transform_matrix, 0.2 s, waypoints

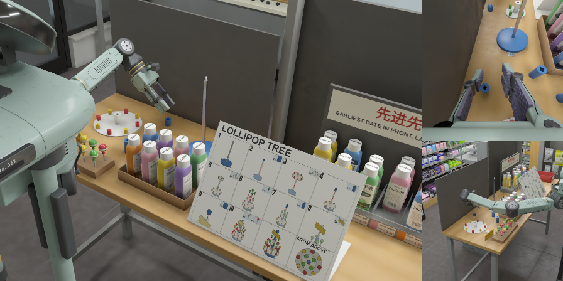R 864 100 101, 4 -72 -69, -100 -6 -1, 38. Base. Camera -383 -745 946, 74 39 -55, 49 -87 4
matrix: 0.036 -0.998 0.045 0.864 -0.691 -0.057 -0.721 0.100 0.722 -0.005 -0.692 0.101; gripper: 0.038
base: 0.000 0.000 0.000

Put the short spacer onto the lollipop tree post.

matrix: 0.066 -0.995 0.076 0.883 -0.679 -0.101 -0.727 0.111 0.731 -0.003 -0.682 0.083
